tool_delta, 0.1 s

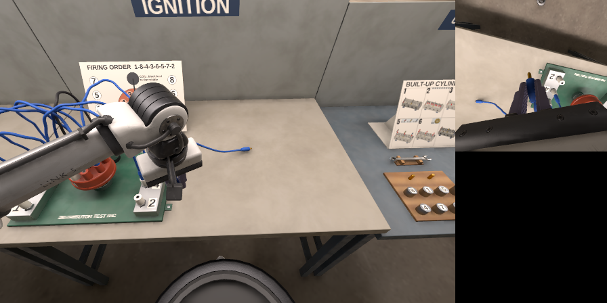R -117 399 266, -8 99 11, -87 -2 -49, 15. Base. Head -2 47. Camera 634, 0 73 68, 100 0 0

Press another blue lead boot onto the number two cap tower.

R466561500498486494485 B500500500
